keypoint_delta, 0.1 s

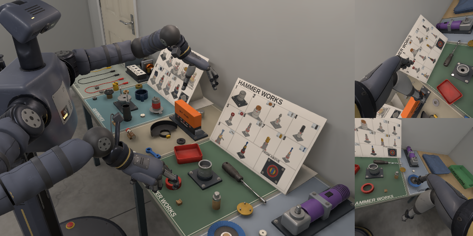R -79 614 653, 5 96 27, 99 -2 -11, 96, tips 15 -12 123, 23 106 124, 6 106 125, -10 40 66, -21 39 60. L 72 531 1075, 0 100 0, -100 0 -2, 96, tips 15 12 123, 21 -106 124, 4 -106 125, -13 -107 122, -28 -104 102. Base. Camera 836, -1 53 85, 100 2 0

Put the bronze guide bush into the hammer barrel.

R526518519494493512494498520t500500500i500500500m500500500r500500500l500500500 L500500501 B500500500
